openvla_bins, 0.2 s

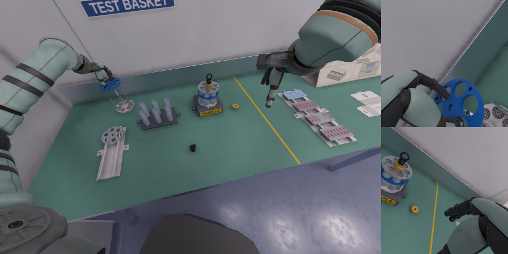R 212 -98 352, 6 60 80, 25 -78 57, 81, tips 13 -10 103, 18 89 104, 3 90 105. L -370 -197 574, 6 57 82, 5 82 -57, 55, tips 15 -19 105, 18 -61 105, 3 -111 99. Base. Camera 464, -6 -60 -80

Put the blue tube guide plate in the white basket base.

128 128 128 128 128 128 255 128 128 128 128 128 128 128 128 128 128 132 135 129 127 128 125 128 128 128 128 128 128 128 128 128 128 128 128
